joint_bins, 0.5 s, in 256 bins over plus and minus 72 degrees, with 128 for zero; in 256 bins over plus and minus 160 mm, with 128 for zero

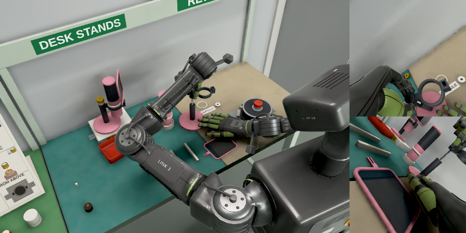R joints 53 32 -75 127 16 -68 51, 422 19 764, 31 16 -94, 72 60 34, 30, tips 56 104 75, 27 143 97, 4 155 100, -17 145 98, -40 122 85. L joints 89 30 -65 104 58 -101 69, 521 93 950, 2 -5 -100, -100 -9 -2, 15, tips 15 -29 124, 24 -59 126, 6 -60 125, -10 -43 56, -22 -42 51. Torso joints 259. Base. Camera -218 433 1647, 67 -24 -71, -38 -92 -4

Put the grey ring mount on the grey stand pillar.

128 128 128 128 128 128 128 41 128 128 128 128 128 128 128 128 128 128 128 128 128 128 128 127 128 128 128 127 129 128 1 128 128 128 128 128 128 128 128 128 128 128 128 128 128 128 128 128 128 128
